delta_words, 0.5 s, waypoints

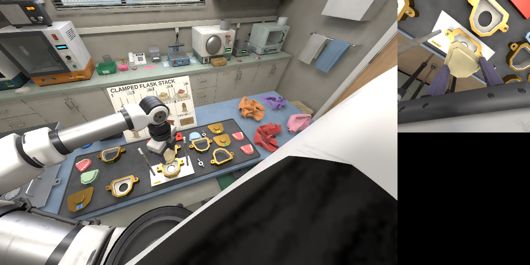R -126 460 291, -1 100 -1, 38 1 92, 59. Base. Camera 610, 0 75 66, 100 0 0

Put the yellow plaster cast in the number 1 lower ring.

R down 72 near 1 ccw 2 close 5
